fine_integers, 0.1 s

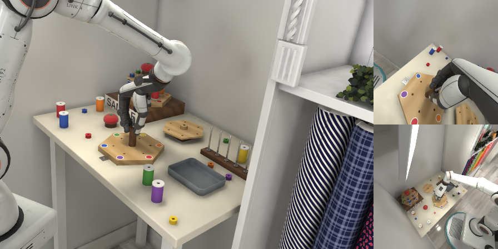R 527 -117 84, -1 -1 -100, 36 93 -1, 13, tips 21 47 176, 34 78 178, 9 84 178, -14 58 83, -30 58 75. Camera -412 -619 587, 86 30 -41, 37 -92 12
52721,-11654,8394,-5682,-30842,163,1266,2105,4684,17618,3350,7770,17762,894,8391,17765,-1358,5779,8336,-3018,5824,7512

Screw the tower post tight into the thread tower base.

52713,-11472,8434,-12299,-28959,121,0,2415,7430,16671,3061,6539,17322,771,6983,17165,-1465,5878,8037,-2999,5888,7314
